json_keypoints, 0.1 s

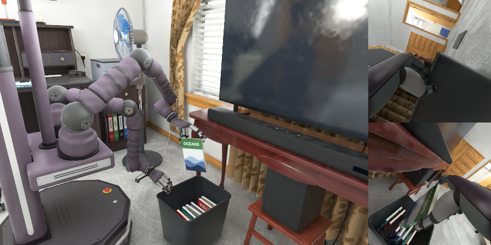R 614 -186 556, 10 -31 -95, 37 -87 32, 114, tips 15 -12 141, 25 145 124, 2 142 136, -8 30 61, -22 31 56. L 492 -160 264, 42 -62 -67, 28 79 -55, 1, tips 15 -31 140, 21 -49 140, 5 -47 141, -12 -49 137, -27 -46 121. Camera -128 -1131 1090, 57 76 -33, 80 -59 2
{"right": {"points": [602.7, -148.7, 669.5, 589.5, -127.5, 534.3, 639.1, -244.4, 577.7], "thumb": [15.2, -11.7, 141.4], "index": [25.0, 144.5, 124.0], "middle": [2.0, 141.7, 135.8], "ring": [-8.4, 29.9, 60.7], "little": [-21.5, 30.5, 56.1]}, "left": {"points": [441.6, -86.5, 344.5, 494.8, -152.0, 258.5, 488.8, -168.8, 270.3], "thumb": [15.0, -31.2, 139.9], "index": [20.8, -48.6, 140.2], "middle": [4.6, -46.7, 141.3], "ring": [-12.3, -49.2, 136.7], "little": [-27.2, -45.5, 120.6]}}

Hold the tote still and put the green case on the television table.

{"right": {"points": [591.7, -128.9, 736.4, 575.7, -110.9, 601.1, 641.1, -219.3, 645.4], "thumb": [14.9, -7.0, 142.7], "index": [25.1, 144.7, 123.9], "middle": [2.7, 134.5, 139.2], "ring": [-8.4, 29.9, 60.6], "little": [-21.8, 30.4, 56.1]}, "left": {"points": [441.4, -86.4, 344.2, 494.3, -152.7, 258.7, 488.8, -168.4, 269.8], "thumb": [15.1, -41.3, 137.5], "index": [20.4, -45.4, 138.8], "middle": [4.8, -41.9, 139.0], "ring": [-11.9, -46.5, 135.5]}}
